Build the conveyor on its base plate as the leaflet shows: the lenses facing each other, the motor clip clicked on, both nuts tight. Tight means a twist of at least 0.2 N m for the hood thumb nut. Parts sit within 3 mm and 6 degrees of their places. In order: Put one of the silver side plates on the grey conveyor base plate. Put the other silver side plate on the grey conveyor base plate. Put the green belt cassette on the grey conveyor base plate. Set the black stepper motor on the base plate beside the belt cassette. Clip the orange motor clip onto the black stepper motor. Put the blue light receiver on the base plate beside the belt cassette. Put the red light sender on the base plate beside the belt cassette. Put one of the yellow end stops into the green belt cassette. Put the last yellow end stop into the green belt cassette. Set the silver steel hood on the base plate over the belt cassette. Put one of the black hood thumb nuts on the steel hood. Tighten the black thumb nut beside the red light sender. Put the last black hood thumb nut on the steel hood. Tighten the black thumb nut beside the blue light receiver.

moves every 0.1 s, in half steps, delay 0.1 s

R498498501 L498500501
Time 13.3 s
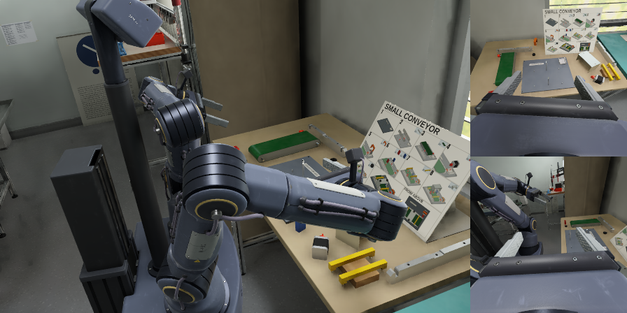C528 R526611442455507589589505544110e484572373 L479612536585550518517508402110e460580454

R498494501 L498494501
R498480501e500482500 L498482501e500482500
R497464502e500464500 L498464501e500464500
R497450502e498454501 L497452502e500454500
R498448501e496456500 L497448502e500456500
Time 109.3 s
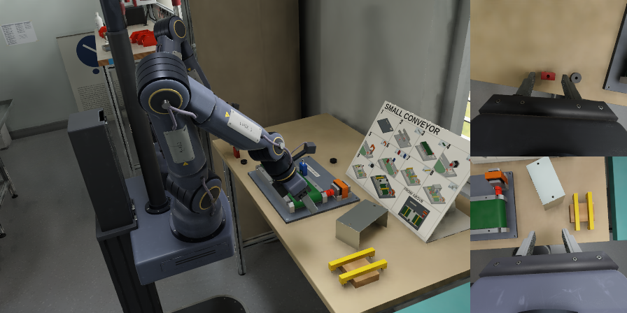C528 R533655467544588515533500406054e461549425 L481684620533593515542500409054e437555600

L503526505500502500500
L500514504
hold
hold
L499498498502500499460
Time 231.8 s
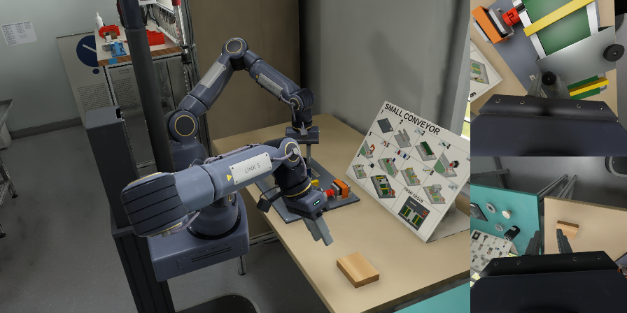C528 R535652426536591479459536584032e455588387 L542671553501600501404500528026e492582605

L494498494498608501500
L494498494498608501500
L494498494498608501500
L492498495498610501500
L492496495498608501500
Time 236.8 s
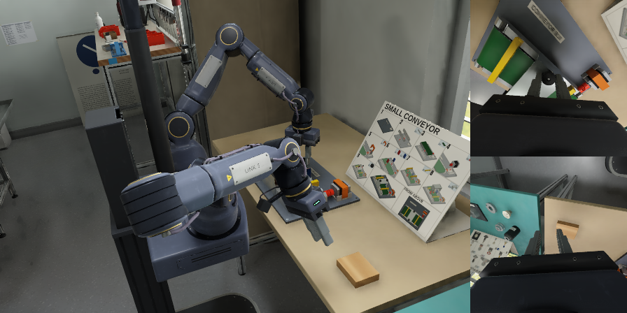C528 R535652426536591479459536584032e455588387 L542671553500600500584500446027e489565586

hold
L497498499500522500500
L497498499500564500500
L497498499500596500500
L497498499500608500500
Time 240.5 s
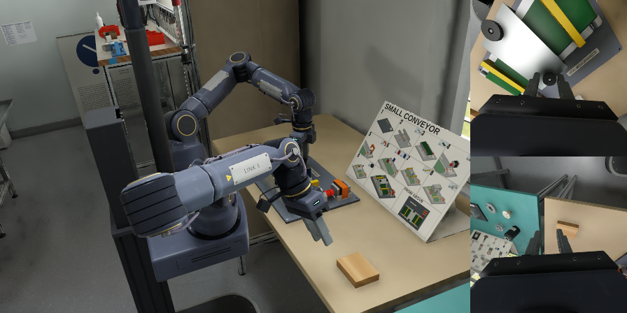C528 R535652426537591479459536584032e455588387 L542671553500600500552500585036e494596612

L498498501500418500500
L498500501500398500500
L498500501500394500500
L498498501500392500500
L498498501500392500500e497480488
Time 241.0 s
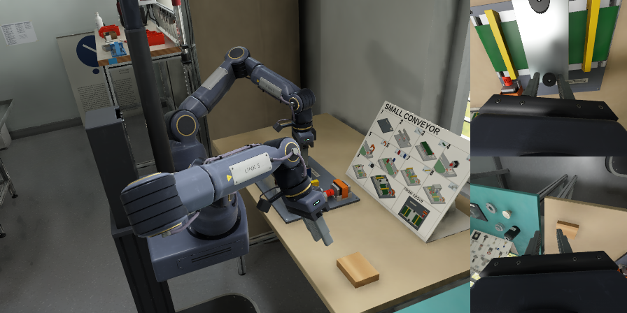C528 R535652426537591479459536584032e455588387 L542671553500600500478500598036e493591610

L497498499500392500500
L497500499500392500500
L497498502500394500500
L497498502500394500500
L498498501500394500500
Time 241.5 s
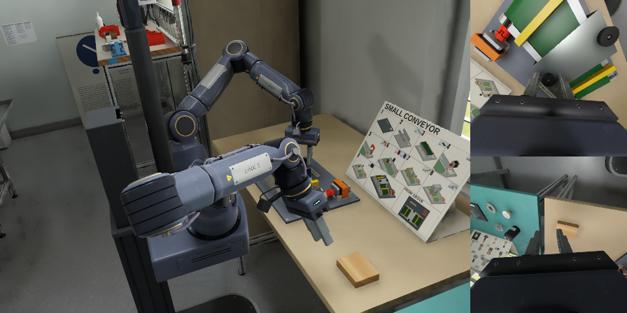C528 R535652426536591479459536584032e455588387 L542671553500600500403500526036e492583605

L497498499500392500500
L497498499500392500500
L498498501500394500500
L498498501500396500500
L498498501500394500500
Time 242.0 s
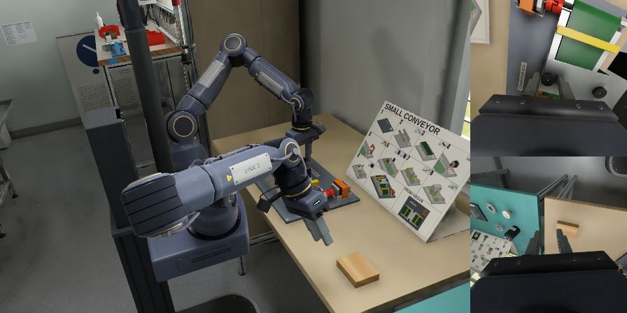C528 R535652426536591479459536584032e455588387 L542671553500600500419500441036e491577601

L497498499500394500500
L497498499500394500500
L497498502501394502500
L497498502501394502500
L498498501502392499500
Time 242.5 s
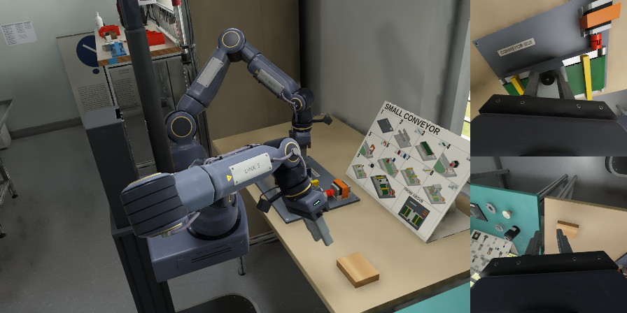C528 R535652426536591479459536584032e455588387 L542671553499600500503500400036e490571594

L497500499502394499500
L496498500500394500500
L498498501500402500500
L498498501500436500500
hold
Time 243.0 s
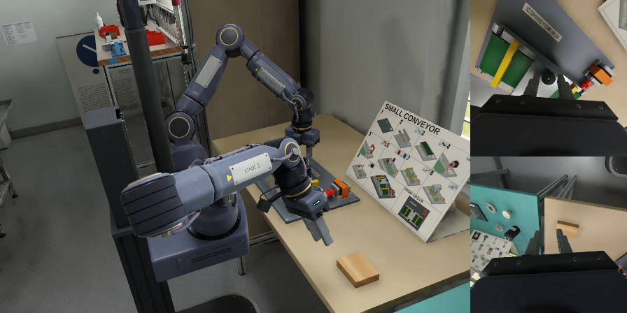C528 R535652426536591479459536584032e455588387 L542671552500600500584500445036e489566586

hold
L497500502500500500464
hold
hold
hold
hold
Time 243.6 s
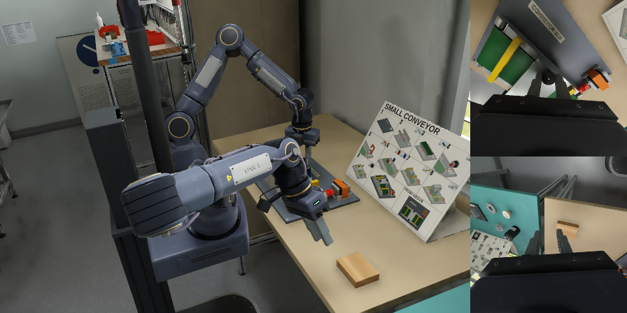C528 R535652426536591479459536584032e455588387 L542671553500600500585500447027e489566586

hold
L498498501500508500500
L498498501500546500500
L498498501500588500500
L498498501500608500500
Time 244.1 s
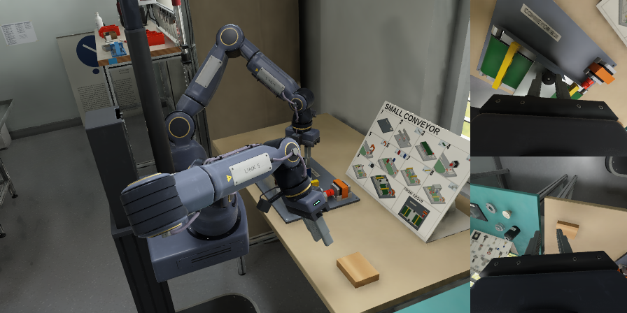C528 R535652426536591479459536584032e455588387 L542671553500600500570500429026e489566588

L497498499499614498500
L499498498499612498500
L499498498499612498500
L499498498497612499500
L500498496497614499500
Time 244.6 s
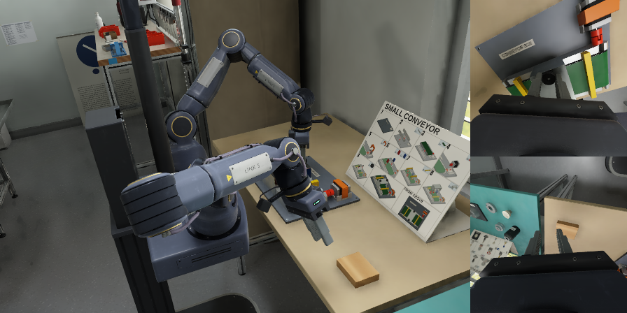C528 R535652426537591479459536584032e455588387 L542671553500600500476500403026e490572595

L500498496497614499500
L500498496497612499500
L499498494497614499500
L499498494498614501500
L497498495498612501500
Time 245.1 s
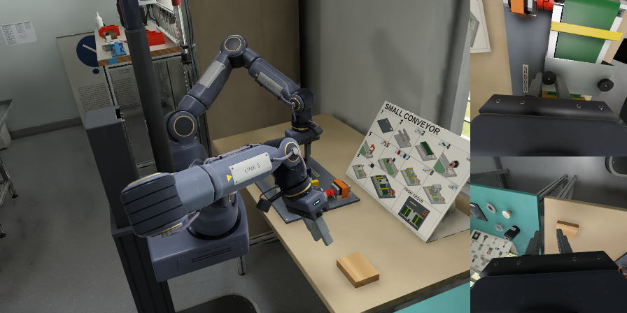C528 R535652427537591479459536584032e455589387 L542671553500600501404500473026e491579602

L496498493498612501500
L496498493497614502500
L496498493497614502500
L494498494498614501500
L494498494498612501500
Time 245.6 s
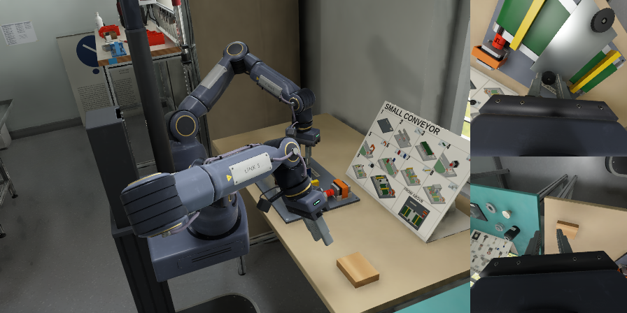C528 R535652426536591479459536584032e455589387 L543671553500600500427500568026e492586607

L492498495498596501500
L492498495498580501500
L493498497499572503500
L495498496501566502500
L498498497500544500500
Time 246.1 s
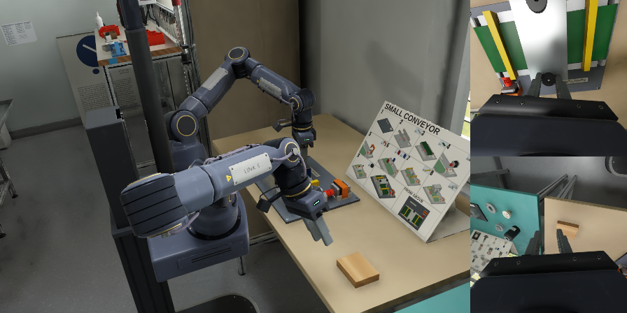C528 R535652426537591479459536584032e455589387 L542671553499600500495500600028e493591610

L498498497497518499500
hold
hold
L498498497499530498500
L498498497499554498500
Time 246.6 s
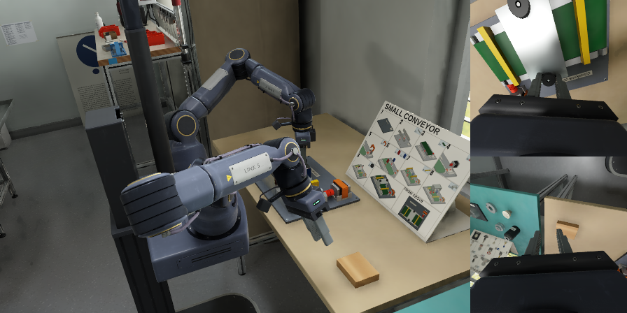C528 R535652426537591479459536584032e455588387 L542671553500600500511500599026e493593611

L498498497500542500500
hold
hold
hold
L498498497497504499521
hold
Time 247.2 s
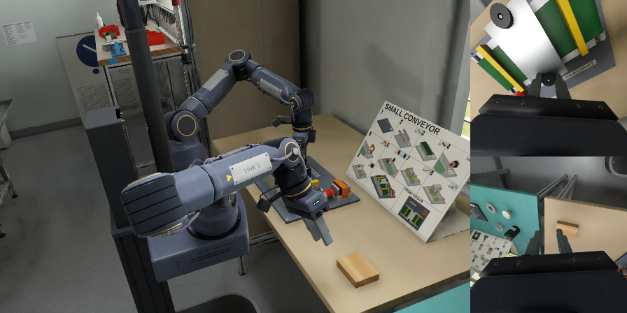C528 R535652426537591479459536584032e455588387 L542671553500600501533500594026e494594611

hold
L498498497500502500500
hold
hold
hold
hold
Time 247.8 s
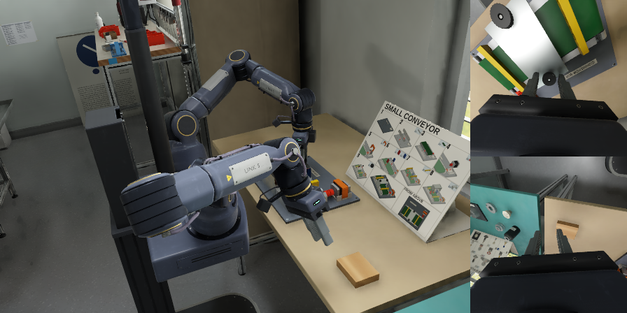C528 R535652426537591479459536584032e455588387 L542671553500600500534500594046e494594611

hold
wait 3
L496480500e495496503
L489458502500500500533e489486505
L475442502
L459434502
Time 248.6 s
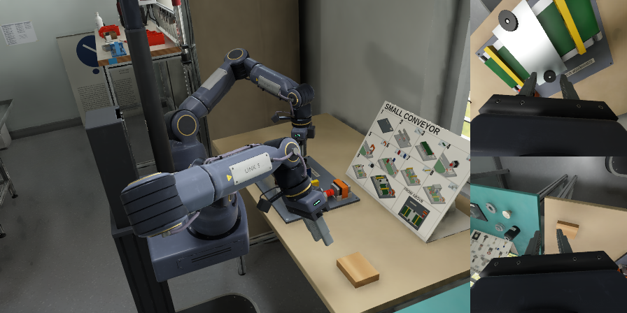C528 R535652426536591479459536584032e455588387 L541665553500600500534500594047e493593612

L446430503
L437426504
L436428503
L440436502
L454452503
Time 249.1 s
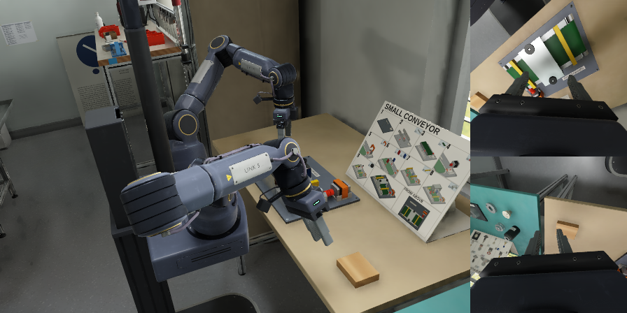C528 R535652426536591479459536584032e455588387 L526647553500600500534500594080e480580614

L469466503
L484482501
hold
hold
hold
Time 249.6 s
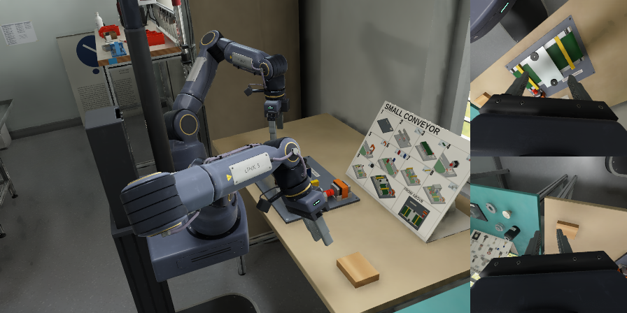C528 R535652426537591479459536584032e455588387 L521641553500600500534500594080e473575615

hold
hold
hold
hold
hold
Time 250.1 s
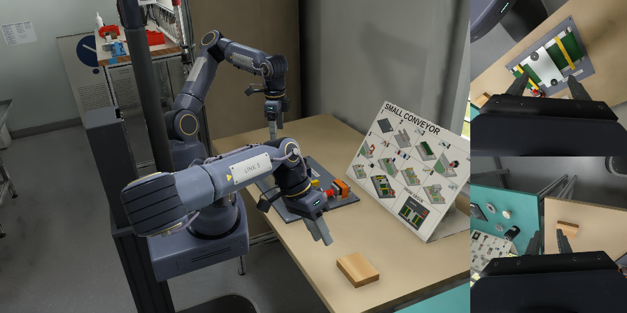C528 R535652426537591479459536584032e455588387 L521641553500600500534500594080e473575615

hold
hold
hold
hold
hold
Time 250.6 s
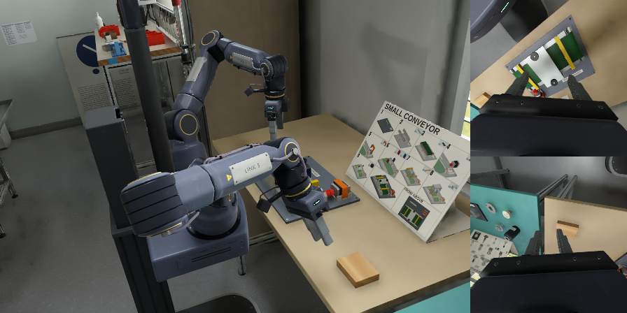C528 R535652426537591479459536584032e455588387 L521641553500600500534500594080e473575615

done
